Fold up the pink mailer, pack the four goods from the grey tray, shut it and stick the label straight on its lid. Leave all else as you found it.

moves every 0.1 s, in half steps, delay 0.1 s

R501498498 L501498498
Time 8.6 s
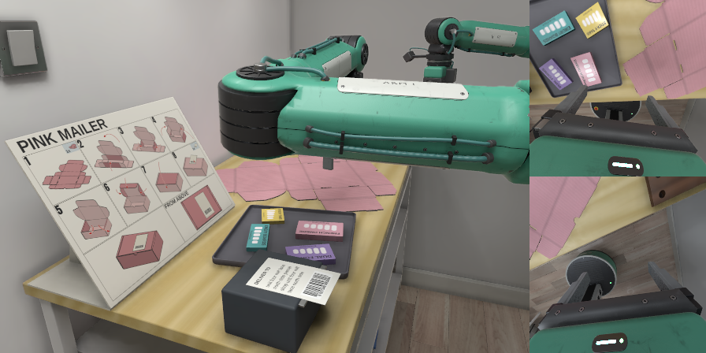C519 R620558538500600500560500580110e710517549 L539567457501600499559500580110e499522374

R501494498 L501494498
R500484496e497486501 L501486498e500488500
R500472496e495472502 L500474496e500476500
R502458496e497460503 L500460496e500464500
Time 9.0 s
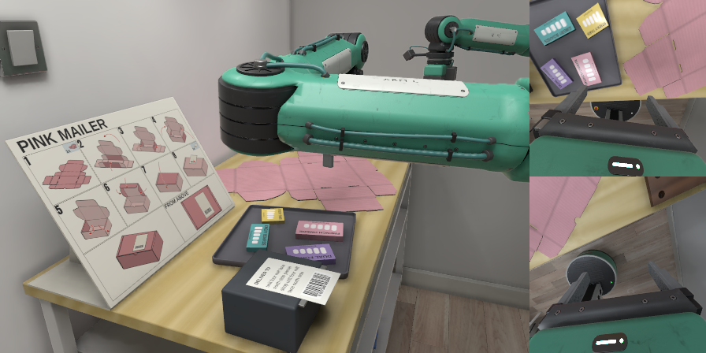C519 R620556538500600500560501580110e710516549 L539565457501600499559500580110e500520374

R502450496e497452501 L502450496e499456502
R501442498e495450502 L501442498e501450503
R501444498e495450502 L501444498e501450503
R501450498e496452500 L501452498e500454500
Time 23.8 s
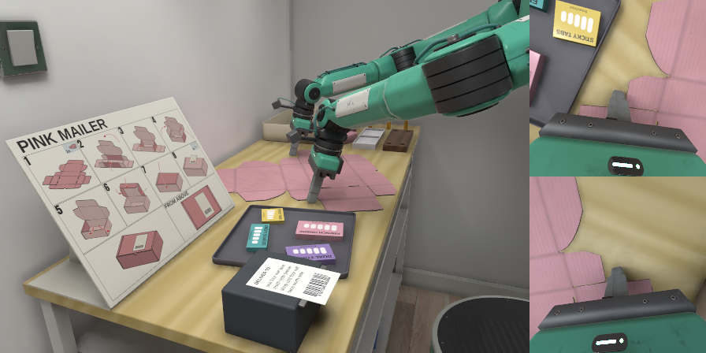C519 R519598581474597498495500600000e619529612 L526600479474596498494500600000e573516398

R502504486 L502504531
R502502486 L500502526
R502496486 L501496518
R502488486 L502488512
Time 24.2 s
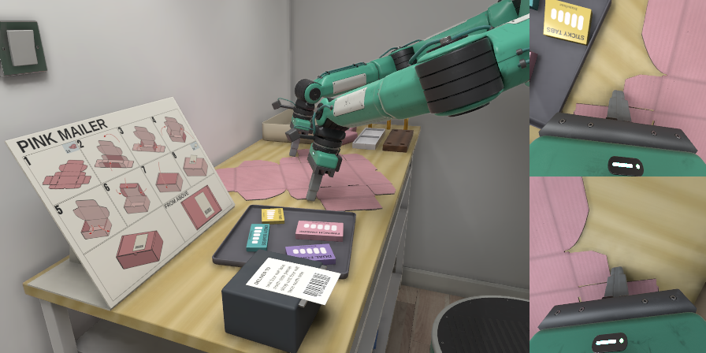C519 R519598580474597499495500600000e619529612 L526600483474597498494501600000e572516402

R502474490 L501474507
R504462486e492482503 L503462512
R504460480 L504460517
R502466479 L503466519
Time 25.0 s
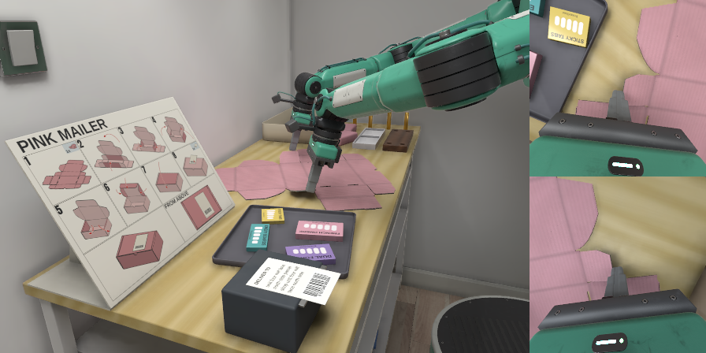C519 R519594579474597499495500600000e619527613 L526597484474597498494500600000e571514402

R503518503 L502518494
R503496488 L502498512
R503476482 L502476520
R503462482 L502462520
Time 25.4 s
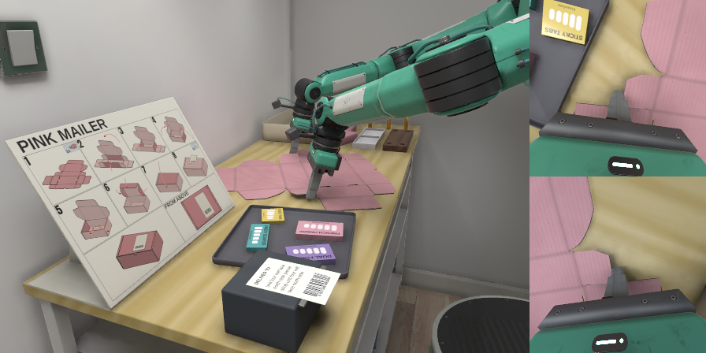C519 R519597579474597499495500600000e619529612 L526599484474597498494500600000e572516402

R504456471 L501454527
R503458464 L501458533
R503466458 L502464540
R503472453 L502472546e488490538
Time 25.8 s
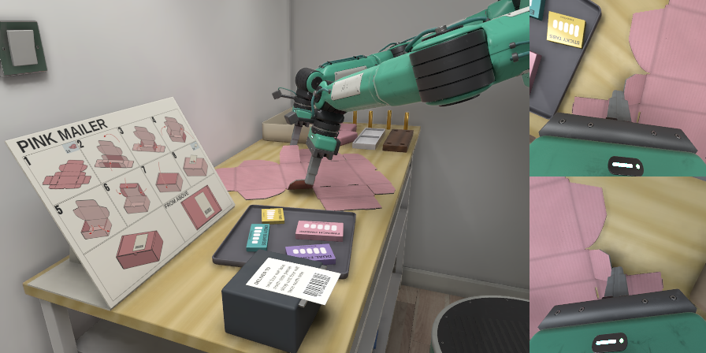C519 R520588574474597499495500600000e618526613 L525590489474596498494500600000e570513404

R503480447 L500480550e487492545
R504484450 L498486549e489494545
R506496450 L501496548
R506508450 L501508548
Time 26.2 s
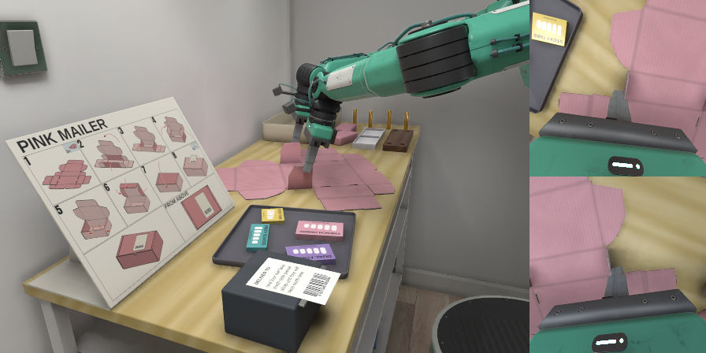C519 R520585563474597498495500600000e615525610 L525587499474597499494500600000e568511413

R505520454e484508471 L501520544
R504528460 L499528539
R504532471 L499534528
R504532480 L500532520
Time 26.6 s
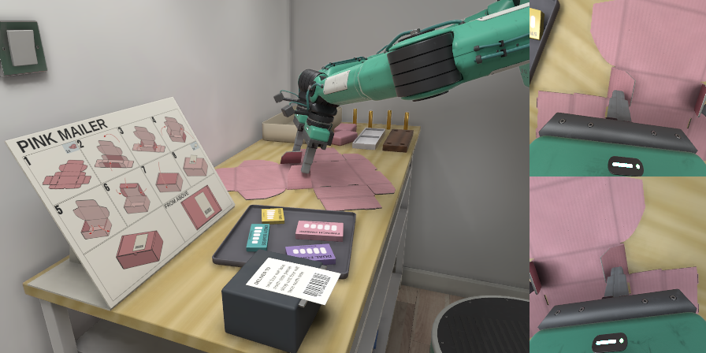C519 R521589554474597498495500600000e613527605 L524592508474597498494500600000e567514422

R503522488 L502522510
R503510497 L502508501
R502486512 L503484488
R500466524 L503466477
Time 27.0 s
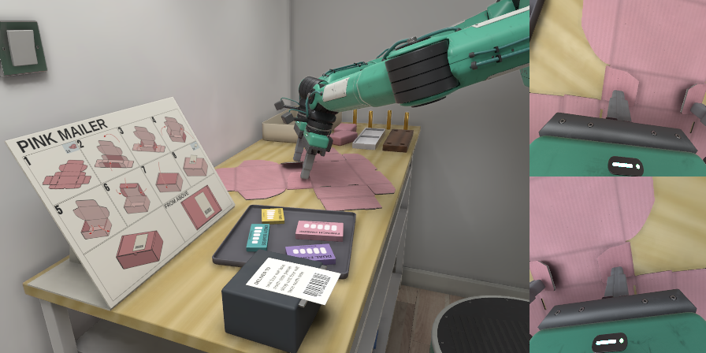C519 R521594553474597498495500600000e613529602 L524596510474597499494500600000e567517426

R499458539 L504460460
R499468548 L505468448e500480454
R497482562 L504484436e505484443
R500496570 L511498430e510490437
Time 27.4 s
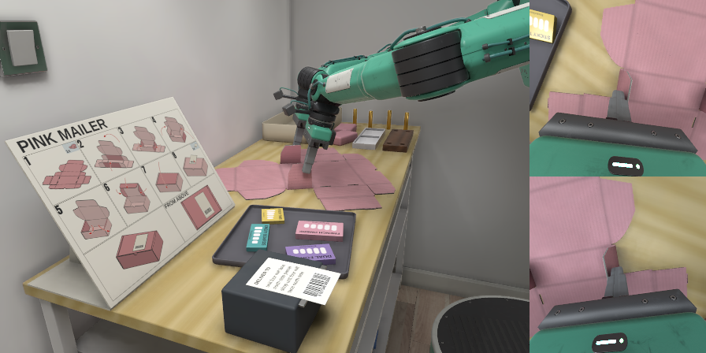C519 R520587561474597498495500600000e614526607 L525589501474597499494500600000e567513417

R526504575 L536506428
R556506568 L563506436
R581508555e563500566 L586508452
R593510538 L597510472
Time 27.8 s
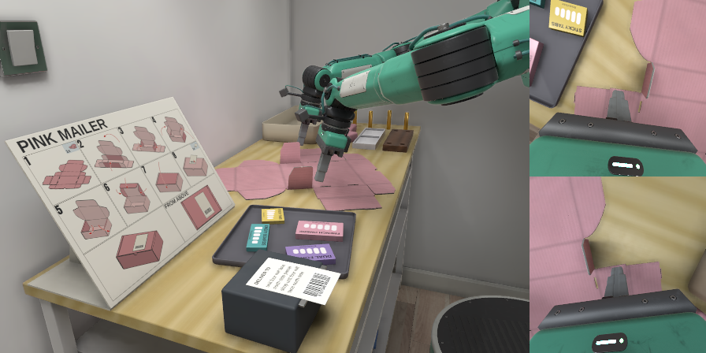C519 R528588576474597498495500600000e622526617 L534590487474597499494500600000e571512402

R598512525 L600514487
R599516517 L601516494e509516489
R600514515 L600514495e507514494
R598514514 L600514495e507520499
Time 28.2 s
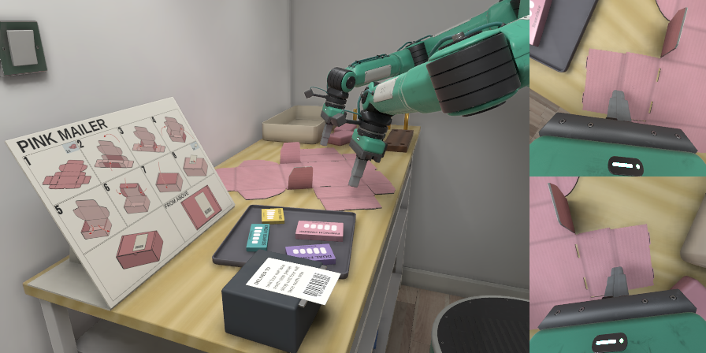C519 R548590582474596499495500600000e638526631 L555593484474596499494500600000e574515395

R591512511 L591514496e506524501
R575510508 L576510496e506520502
R543506506 L543506497
L513502499
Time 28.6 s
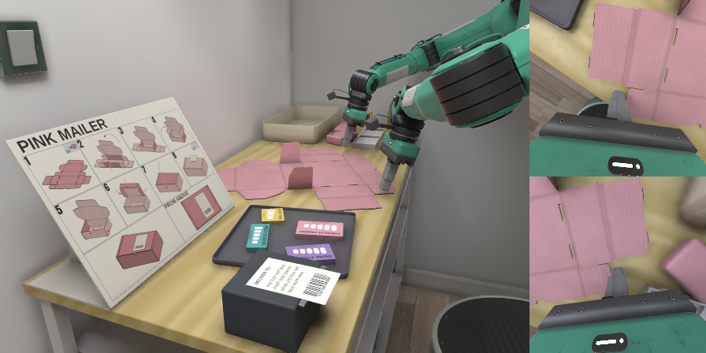C519 R566593584474596499494500600000e652525639 L572595484474596499494500600000e575519395

R501500498
L501500498
hold
hold
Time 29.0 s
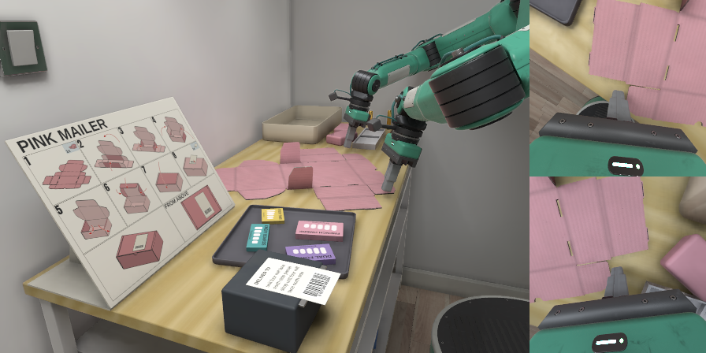C519 R566593584474597499494500600000e653525640 L573596484474597499494500600000e576520395

R503512497 L502512501
R505526498 L499526502
R505526498 L499528502
R503516497 L499518502
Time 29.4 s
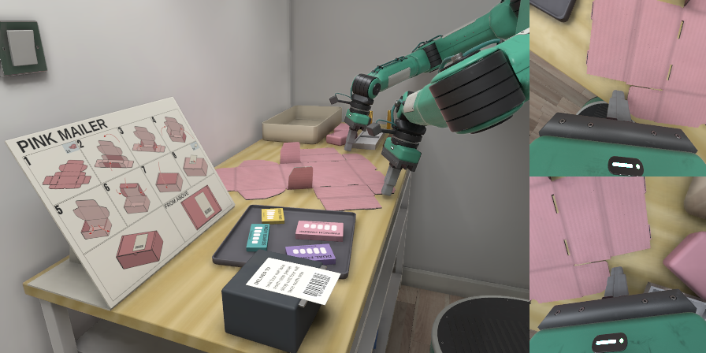C519 R567597584474597499495500600000e653526639 L573599484474597499494500600000e576521396

R501508492 L500508504
R503504488 L500506509
R502502486 L501504513
R501500483 L500504515
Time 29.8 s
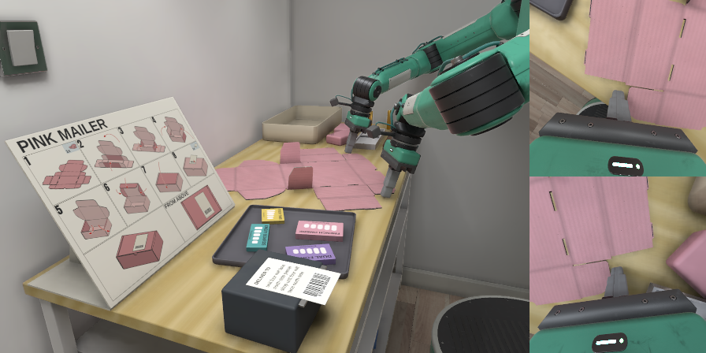C519 R567598583474597499495499600000e653527638 L573600485474596498494501600000e576522397

R502496486 L501498513
R502488490 L500490511
R501474494 L500476509
R503462488 L502464510e491480507
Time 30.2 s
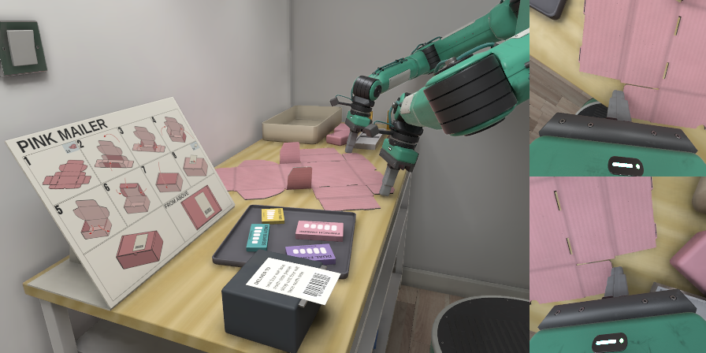C519 R567597582474597499495499600000e652528638 L572599487474597498494501600000e575523398

R503460482 L503460514
R502468481 L502466516
R501496494 L501494503
R500524509 L501524487
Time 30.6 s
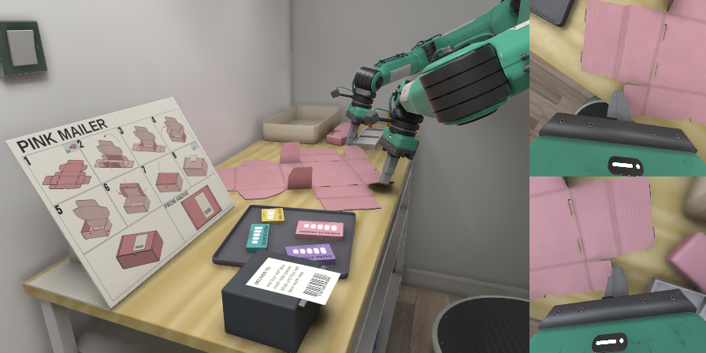C519 R567590580474597499495499600000e651526639 L572592489474597498494501600000e573519400

R502538516 L501538478
R500534515e504506500 L501534478
R500516504e496500498 L503518493
R502498490 L502500510
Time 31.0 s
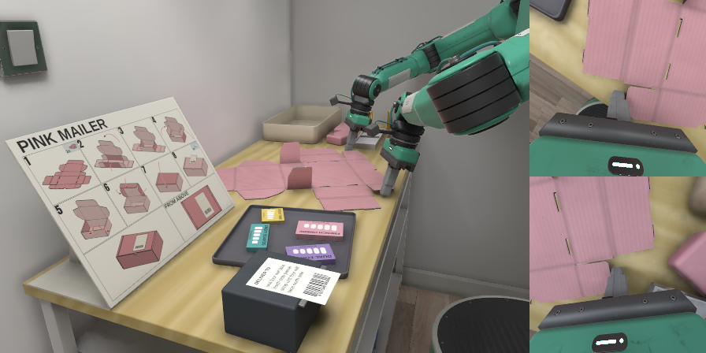C519 R567597583474597499494500600000e653527639 L572600485474597498494500600000e576522397

R504478480 L501478518
R502462479 L500462520e486480518
R503454473 L500454526
R504458465 L499458532
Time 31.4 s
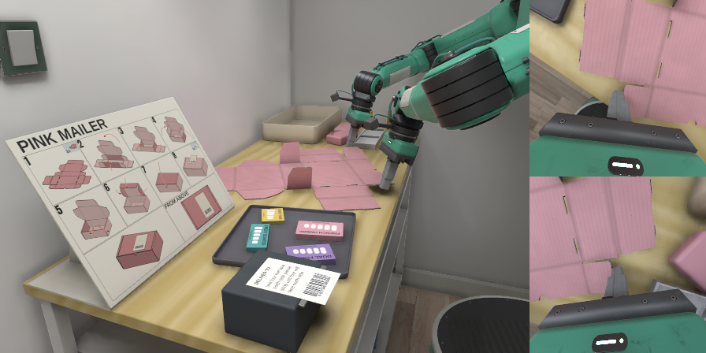C519 R567592580474597499495499600000e651526638 L572595489474597498494500600000e574521399

R503466458 L500464539
R504472451 L501472544
R505482448 L499480548
R504486450 L498486549
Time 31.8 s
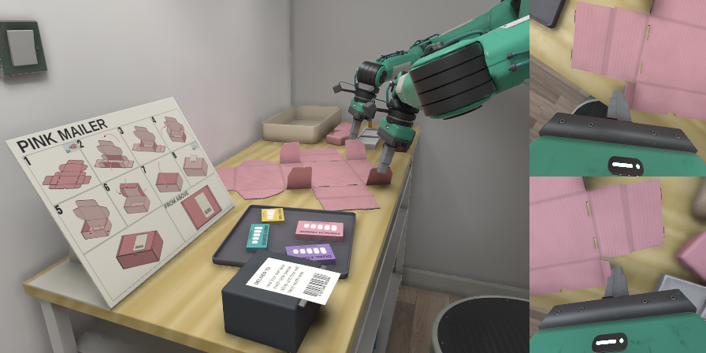C519 R567585571474597499495500600000e647525637 L572588497474597498494500600000e571518406

R505496448 L500496550
R505508448 L501508548500502500500e493506551
R505520454 L500520541e495508546
R504528460 L497528536
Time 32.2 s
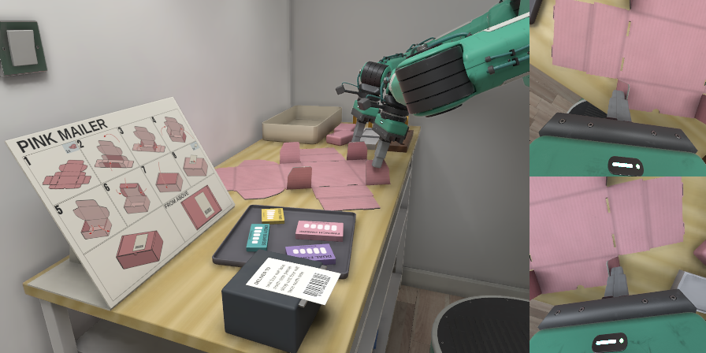C519 R568586561474597498495500600000e642528632 L572588507474597498495500600000e569519417

R505534469 L499534528
R503532477 L500532520
R501522487 L502524510
R502508496 L502510501
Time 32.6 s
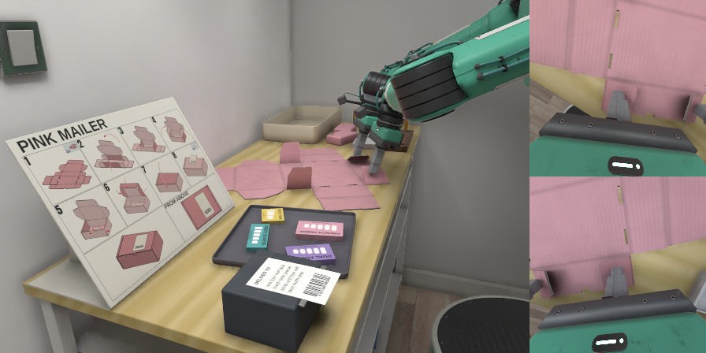C519 R568593555474597498494500600000e639533628 L571595513474597498495500600000e570523423

R502484510e499484508 L501486487
R501466522 L502466475
R499460539 L504460460
R494468550 L502468446
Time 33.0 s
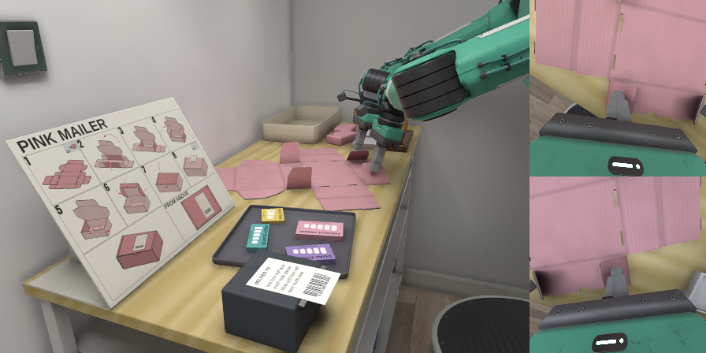C519 R568589558474597498495500600000e640531630 L571591510474597499495500600000e570522421

R472484569 L482484425e507476424
R451502583 L461500409e513474410
R439510589 L450510400e521476402
R439510591 L450512400
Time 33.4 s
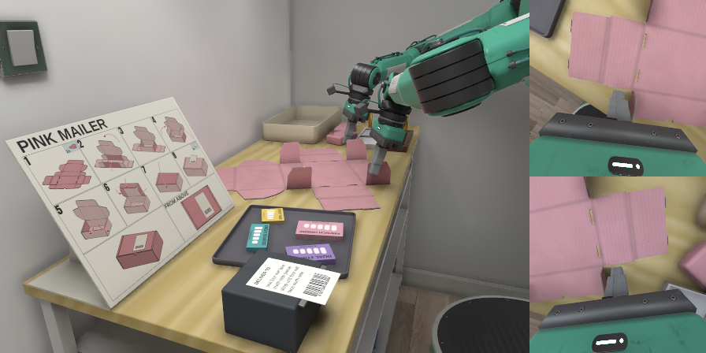C519 R561587574474597498494500600000e644526635 L566589494474597499495500600000e571517406

R440508592 L450508400
R440508592 L449508402
R441508590 L451508402e536478422
R444508583 L455508408e534476432
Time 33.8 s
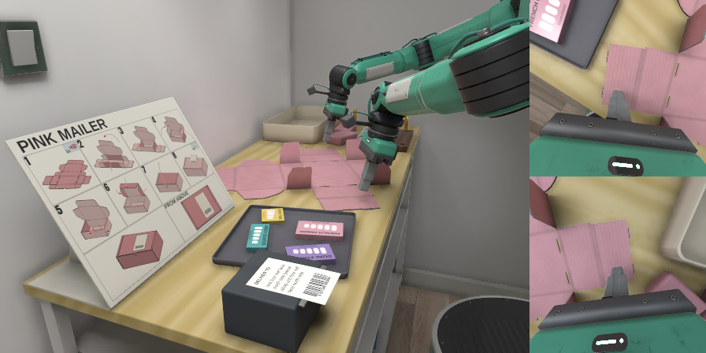C519 R548589594474597498494500600000e644524636 L555592472474597499495500600000e578513386

R467504551 L472504444
R490500518 L491500481
R501498503
L502498501
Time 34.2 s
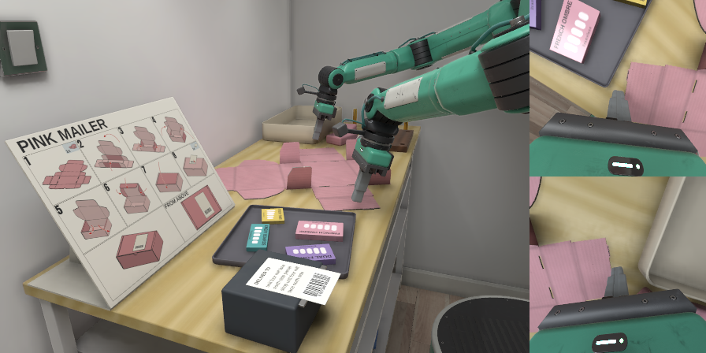C519 R542590603474597498494500600000e642524635 L550593462474597499495500600000e583510376

R503500499 L502502501
R501512498500502500500 L499512502
R501524498 L497524503
R501530498 L496530500
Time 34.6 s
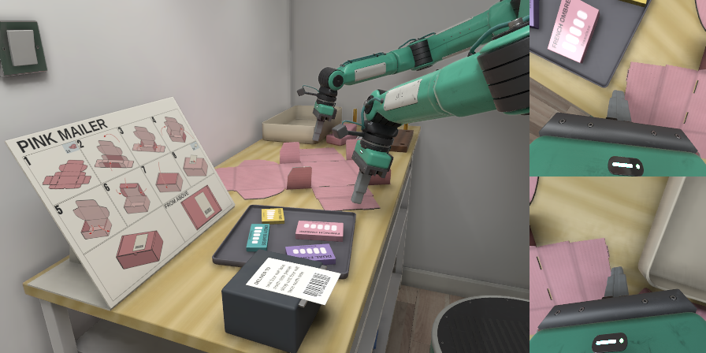C519 R541592603474597499495500600000e642524634 L549595463474597498495500600000e583511377

R503528499 L500528500
R503522499 L503522499
R503516499 L503516499
L502508501
